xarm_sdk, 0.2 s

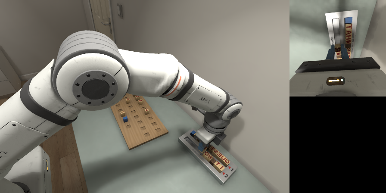R 715 -127 908, 1 -1 -100, 100 9 1, 19. Base. Camera 360 -267 1417, 39 65 -65, 87 -50 1
arm.set_servo_cartesian([715.0, -127.2, 907.7, 179.5, 0.5, 95.0])
arm.set_gripper_position(146)
base.move(0.0, 0.0, 0.0)

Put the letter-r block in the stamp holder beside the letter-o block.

arm.set_servo_cartesian([715.2, -127.2, 895.0, 179.4, 0.5, 95.0])
arm.set_gripper_position(70)
base.move(-0.2, 0.0, 0.0)
